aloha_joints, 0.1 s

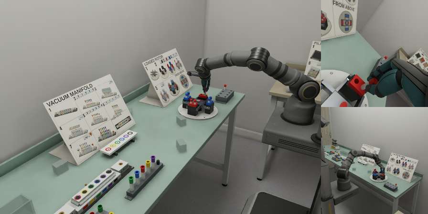R joints -33 54 -46 73 -4 63 93, 575 -68 913, 2 -4 -100, 1 -100 4, 6, tips 13 28 104, 20 46 106, 6 47 105. Torso joints 531. Base. Camera 2 1340 1523, 48 -76 -43, -85 -53 -1
[-0.570, 0.950, -0.804, 1.268, -0.070, 1.101, 1.632, 0.07, 0.013, 0.028, 0.104, 0.020, 0.046, 0.106, 0.006, 0.047, 0.105, 0.531, 0.000, 0.000, 0.000]

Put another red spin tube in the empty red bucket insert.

[-0.564, 0.980, -0.793, 1.272, -0.062, 1.073, 1.648, 0.00, 0.014, 0.035, 0.103, 0.019, 0.043, 0.105, 0.006, 0.044, 0.104, 0.531, 0.000, 0.000, 0.000]
